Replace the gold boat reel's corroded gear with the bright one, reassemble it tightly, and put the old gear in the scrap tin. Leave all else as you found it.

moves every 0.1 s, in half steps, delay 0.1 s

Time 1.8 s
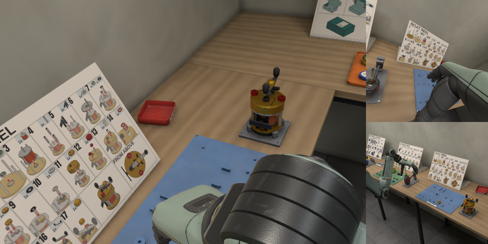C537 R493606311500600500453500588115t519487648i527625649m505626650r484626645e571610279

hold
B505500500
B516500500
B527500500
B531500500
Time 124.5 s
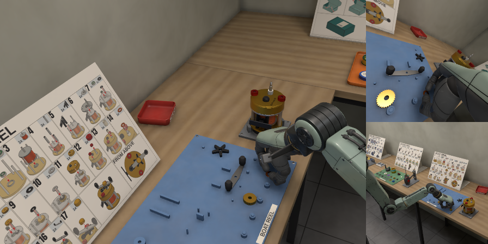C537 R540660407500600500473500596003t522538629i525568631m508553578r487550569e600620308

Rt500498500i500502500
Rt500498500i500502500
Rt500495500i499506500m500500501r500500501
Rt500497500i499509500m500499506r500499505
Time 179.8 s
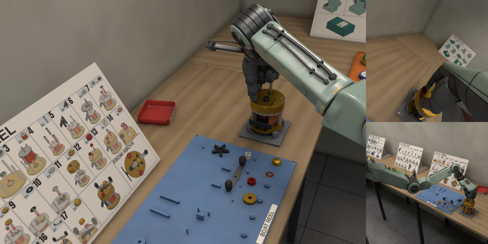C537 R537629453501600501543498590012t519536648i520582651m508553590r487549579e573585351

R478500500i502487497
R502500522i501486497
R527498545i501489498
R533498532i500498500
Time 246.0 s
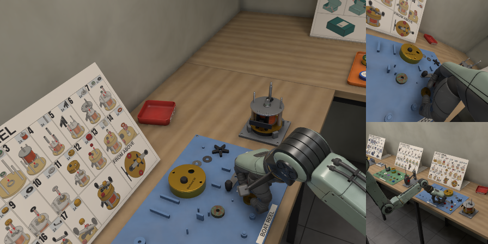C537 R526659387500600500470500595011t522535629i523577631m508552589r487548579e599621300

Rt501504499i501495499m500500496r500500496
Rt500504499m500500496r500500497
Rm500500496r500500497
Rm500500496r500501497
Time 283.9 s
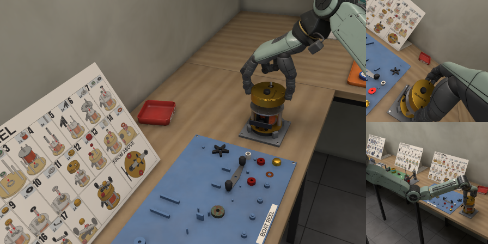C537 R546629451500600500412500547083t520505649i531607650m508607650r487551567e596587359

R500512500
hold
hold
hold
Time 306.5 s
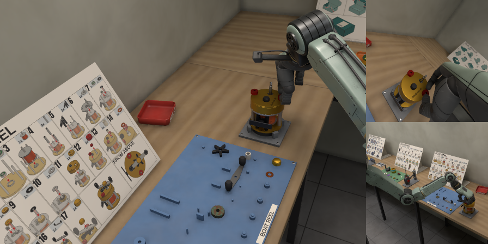C537 R555632447500600500514500599007t522536629i525572631m508554578r486551570e589601342

Rt500500499m500500507r500499506
Rt500502500m500500507r500499506
R500488500m500500506r501499505
R500470500
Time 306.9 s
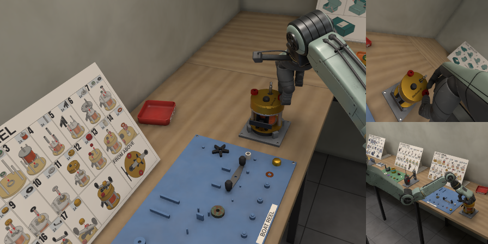C537 R555632447500600500514500599010t522535628i524576631m508553585r486550575e589601342

R491460491500496500500r500499503
R473466473500488500500m500500501
R453478453500480500500m500500501r500500501
R436494437500472500500
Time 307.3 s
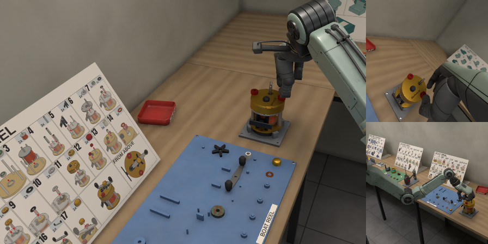C537 R552625444500600500510500599009t522536629i524577631m508553589r486548580e588601342

R429512432500468500500
R431532434498468500500
R441554446498472500500
R456574459500478502500
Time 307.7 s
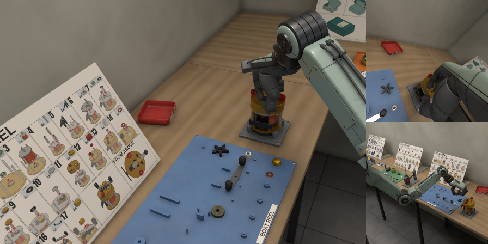C537 R537627430500600500487500599009t522536629i524577631m508553589r487549580e586606333

R471586471500482502500
R484586482500488502500
R491572493500494502500
R496552498
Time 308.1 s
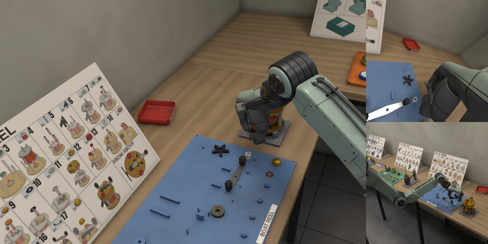C537 R530645423500600500473500596009t522536629i524577631m508553589r487549580e588611326

R500530500
R502512500
R502502500
hold
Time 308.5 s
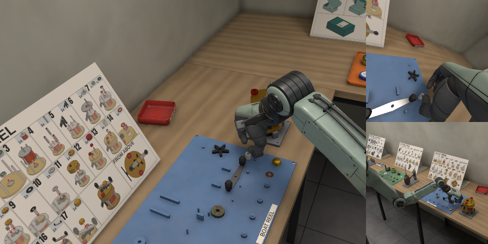C537 R530652423500600500472500596009t522536629i524577631m508553589r487549580e589612324

hold
hold
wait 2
R500514500
R500526500
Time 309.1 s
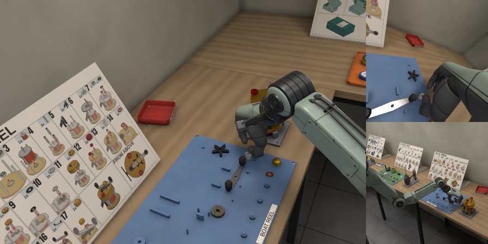C537 R530653423499600500472499596009t522536629i524577631m508553589r487549580e589612324

R502526498
R500518500
R500510500
hold
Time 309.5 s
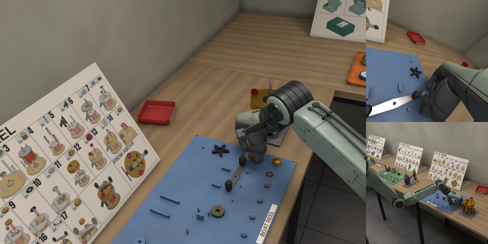C537 R530658423500600500473500596009t522536629i524577631m508553589r487549580e590612323

hold
Rt500501500i500498500
Rt500504500i500494500
hold
Ri501494500
Rt500502500i501494500
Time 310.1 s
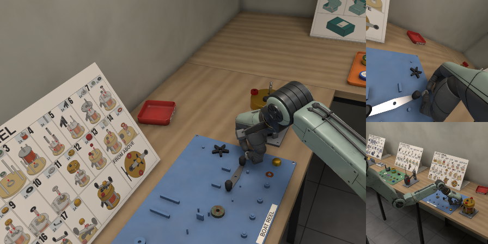C537 R530658423500600500472500596003t522540629i524571631m508553589r487549580e590612323

Ri501494500
Rt500499499i500499499
Rt500501498i500498498m500500499r500500499
Rt500503498i500497498m500500496r500500496
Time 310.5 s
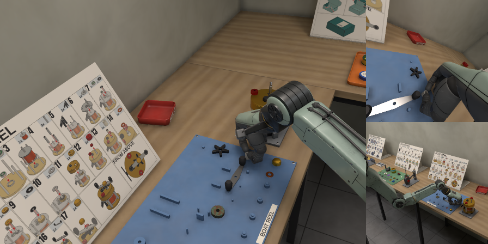C537 R530658423500600500472500596002t522539629i525568631m508553589r487549580e590612323

hold
Rt501504499i501497499m500500496r500500496
Ri501496499m500500496r500500497
Rm500500496r500500497
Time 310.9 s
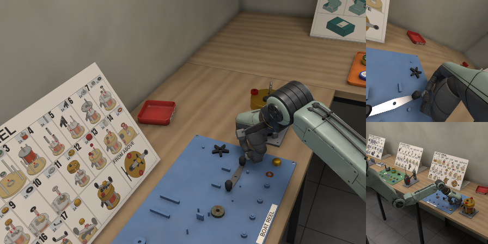C537 R530658423500600500472500596001t522540628i525567631m508553585r487549575e590612323

R500498500m500500496r500500497
R500482500m500500496r500501497
R500462500
R500442500
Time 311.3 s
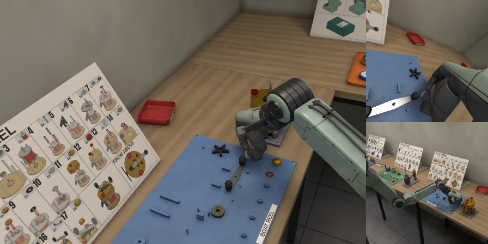C537 R530655423500600500472500596000t523540628i525566631m508553579r487549571e590612324

R502428502500502498500m500501499r500501498
R502414504
R501404506498502500500
R503400506498504500500
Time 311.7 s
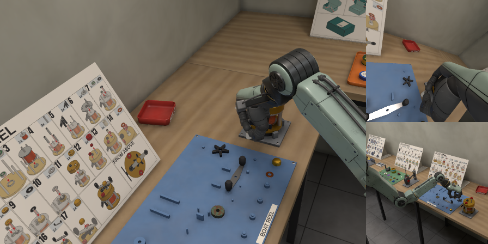C537 R530638423500600501474499596001t523540628i525566631m508554578r487550569e588610326

R507402511498506500500
R517416530498510500500
R531434554498514498500
R543462573498518498500
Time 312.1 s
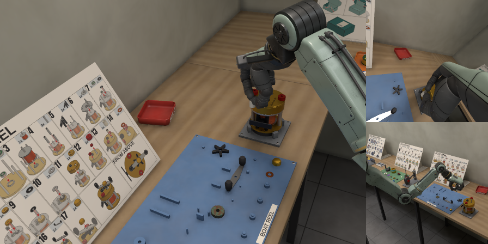C537 R533618428500600500480500598001t523540628i525566631m508554578r487550569e584604334

R548486581500522500500
R551498586500524500500
R549502584502522500500
R543510573502520500500
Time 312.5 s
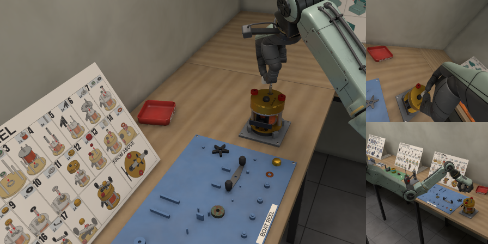C537 R544615446500600499496501600001t523540628i525566631m508554578r487550569e584596346

R534520558502516500500
R519528532
R505530509
R498520500
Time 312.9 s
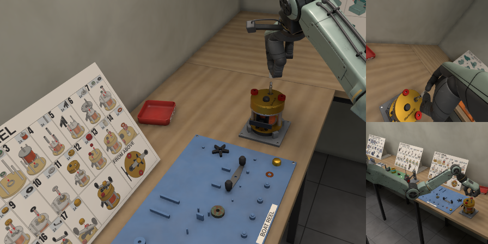C537 R550620457500600499505501600001t523540628i525566631m508554578r487550569e585590353

R498506500
hold
hold
R500506500
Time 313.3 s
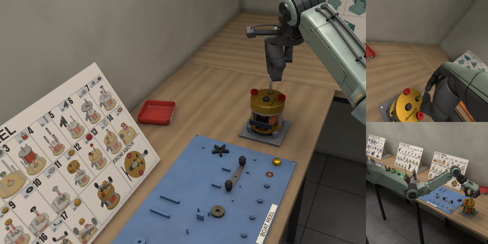C537 R549621457500600500505500600001t523540628i525566631m508554578r487550569e586591352

R500510498
R500512498
R500514500
R502518500500502500500
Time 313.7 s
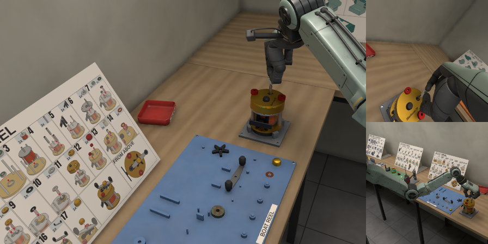C537 R549623457500600500505500600001t523540628i525566631m508554578r487550569e586592351

R502516500
R500510500
hold
hold
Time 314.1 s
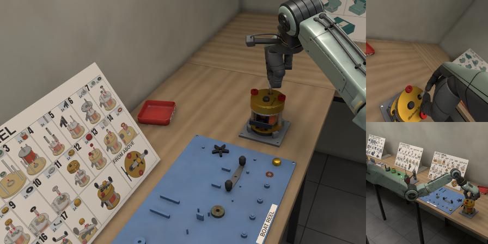C537 R550626457500600500506500600001t523540628i525566631m508554578r487550569e586593351

hold
R500514500
R500528500
R500530500
R500524500
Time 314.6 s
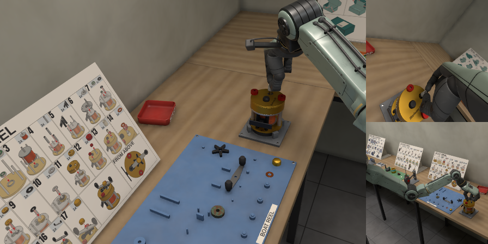C537 R550629457500600500506500600001t523540629i525566631m508554578r487550569e586593350

R500514500
hold
hold
hold
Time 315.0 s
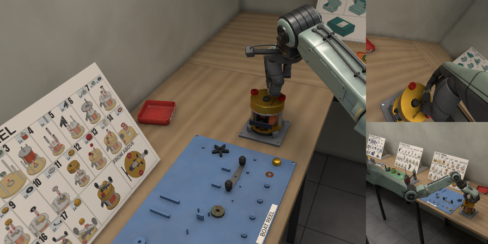C537 R550632457500600500506500600001t523540629i525566631m508554578r487550569e587594350

hold
hold
Rt500502500i500498499
Rt500499500i500499500
Ri500501500
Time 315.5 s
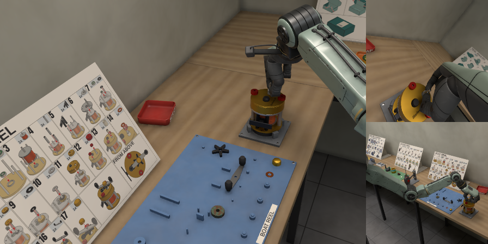C537 R550632457500600500506500600001t523540629i525566631m508554578r487550569e587594349

Rt500499500
Rt500499500i500502500
Rt500498500i500502500
Rt500495500i499505500
Rt500497500i499505500m500499503r500499503
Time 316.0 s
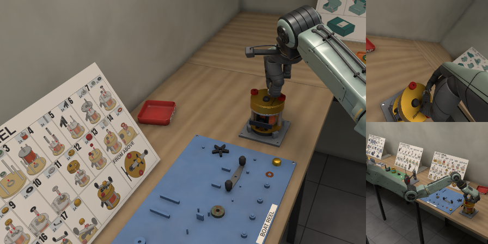C537 R550633457500600500506500600003t522538629i525568631m508554578r487550569e587594349

Rt500499500i499505500m500499506r500499506
Rt500502500m500499508r500499507
R500488500t500503500m500500507r500499506
R500470500m500500505r500499504
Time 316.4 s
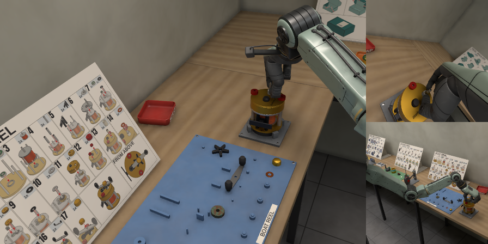C537 R550633457500600500506500600008t522536629i524574631m508553584r487549575e587594349

R500452496m500500503r500500503
R503444492r500500502
R505450488
R505464487m500500501
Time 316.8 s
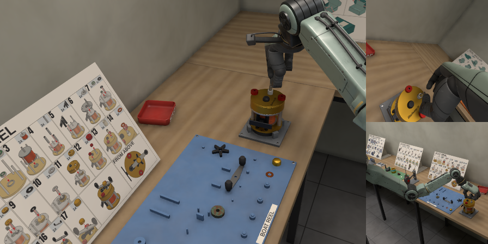C537 R550623456500600500506500600006t522538629i524574631m508552589r487549579e586593350

R503482488
R501494494
hold
hold
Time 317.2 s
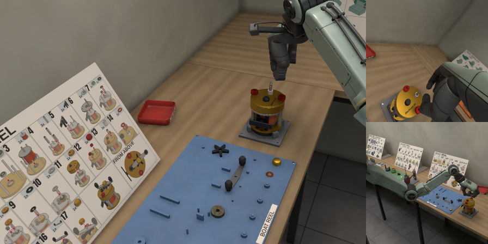C537 R551618454500600500506500600006t522539629i524574631m508552590r487548580e586593350

Rt500499502i499501502
Rt500492509i497511512
Rt500477519i496530519
Rt501458518i496542514
Rt499462510i499535504
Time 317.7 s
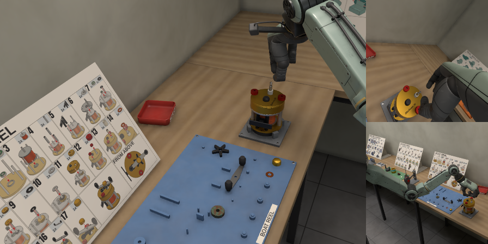C537 R551618454500600500506500600022t523529639i520589645m508552590r487548580e586593350

Rt497473499i501519497
hold
hold
hold
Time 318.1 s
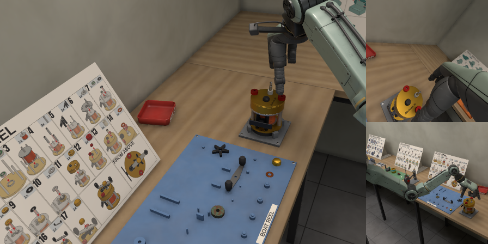C537 R551618454500600500506500600078t520489648i520621650m508552590r487548580e586593350

hold
R505500494500508500500t500505501i500501500
R507500489502518500500t500509501i500497500
R508500483502528498500t500511501i500494500
